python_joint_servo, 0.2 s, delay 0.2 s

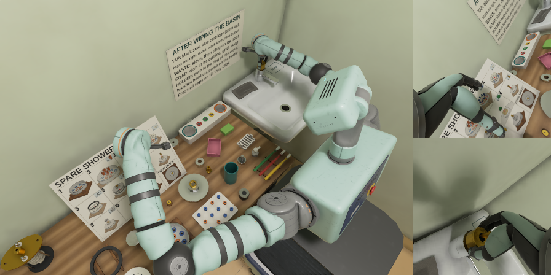R joints 78 55 -40 70 90 -141 143, 650 -398 165, 0 1 -100, 27 -96 -1, 34, tips 13 15 104, 21 62 105, 5 61 105. L joints 73 99 -32 99 130 -89 32, 520 382 314, 0 0 -100, -94 34 0, 81, tips 13 10 103, 18 -89 104, 3 -90 105. Torso joints 167. Base. Camera 50 520 968, 46 -39 -80, -69 -73 -4
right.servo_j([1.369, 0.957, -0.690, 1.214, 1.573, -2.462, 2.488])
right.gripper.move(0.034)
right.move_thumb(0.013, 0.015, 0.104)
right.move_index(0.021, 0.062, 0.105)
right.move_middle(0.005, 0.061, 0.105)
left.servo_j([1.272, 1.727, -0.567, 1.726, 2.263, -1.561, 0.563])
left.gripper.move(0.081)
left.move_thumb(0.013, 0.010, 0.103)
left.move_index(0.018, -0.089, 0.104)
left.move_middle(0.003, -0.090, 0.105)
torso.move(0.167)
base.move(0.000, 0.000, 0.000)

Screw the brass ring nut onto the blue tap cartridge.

right.servo_j([1.294, 1.020, -0.630, 1.334, 1.459, -2.248, 2.135])
right.gripper.move(0.038)
right.move_thumb(0.012, 0.013, 0.105)
right.move_index(0.021, 0.064, 0.105)
right.move_middle(0.005, 0.064, 0.106)
